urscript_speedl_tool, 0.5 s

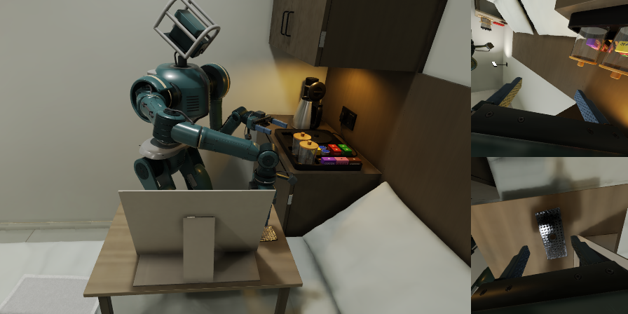R 120 576 752, 0 100 0, 22 0 -98, 82. L 203 427 1136, 73 1 -68, 68 0 73, 104. Base. Camera 1494, 3 45 89, 100 -7 0

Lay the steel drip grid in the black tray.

speedl(in_tool([0.005, 0.011, 0.018, 0.00, 0.00, 0.00]), a=5) # right
rq_move(65) # right
speedl(in_tool([0.000, 0.000, 0.000, 0.00, 0.00, 0.00]), a=5) # left
rq_move(13) # left
set_base([0.000, 0.000, 0.000])
